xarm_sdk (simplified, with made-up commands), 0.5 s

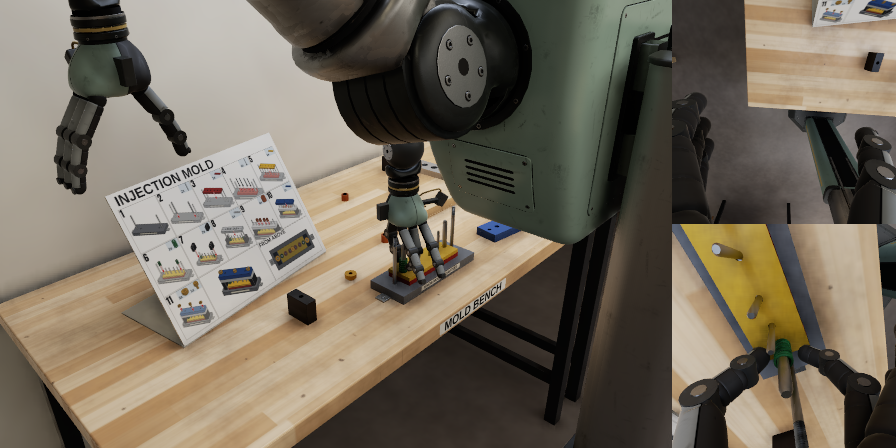R 403 -152 66, -5 3 -100, -95 29 5, 25, tips 0 -22 145, 23 94 135, 0 20 146, -23 97 134. L 438 350 413, 0 0 -100, 0 -100 0, 126, tips 0 76 145, 23 -74 147, 0 -74 147, -23 -74 147. Base. Camera -246 626 655, 66 -60 -45, -69 -72 -4
right.set_servo_cartesian([402.7, -152.2, 66.0, 177.0, 0.6, -107.0])
right.set_gripper_position(167)
right.move_thumb(0.0, -22.1, 144.8)
right.move_index(23.0, 94.4, 135.4)
right.move_middle(0.0, 20.3, 146.4)
right.move_ring(-23.0, 96.9, 133.7)
left.set_servo_cartesian([438.4, 349.6, 412.8, 179.9, 0.1, 0.0])
left.set_gripper_position(850)
left.move_thumb(0.0, 75.7, 144.9)
left.move_index(23.0, -74.1, 146.5)
left.move_middle(0.0, -74.1, 146.5)
left.move_ring(-23.0, -74.1, 146.5)
base.move(0.0, 0.0, 0.0)

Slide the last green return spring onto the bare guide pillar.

right.set_servo_cartesian([402.9, -153.5, 92.1, 177.0, 0.7, -107.0])
right.set_gripper_position(171)
right.move_thumb(0.0, -22.5, 144.7)
right.move_index(23.0, 102.2, 129.9)
right.move_middle(0.0, 20.2, 146.3)
right.move_ring(-23.0, 102.7, 129.5)
left.set_servo_cartesian([438.6, 349.6, 412.7, 179.9, 0.1, 0.0])
